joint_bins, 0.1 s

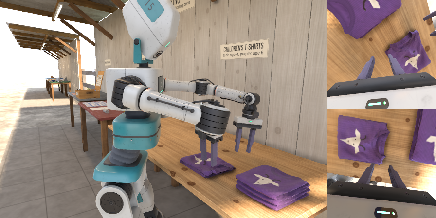R joints 78 25 -92 115 -106 80 55, 367 -15 95, 6 15 -99, 59 -81 -8, 54. L joints 86 17 -95 61 -84 86 -36, 548 112 105, -12 -4 -99, -97 -19 13, 52. Torso joints 380. Base. Camera 250 -997 506, -9 98 -18, 100 9 0

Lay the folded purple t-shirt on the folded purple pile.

128 128 128 128 128 128 128 107 127 128 128 129 127 128 114 104 128 128 128 128
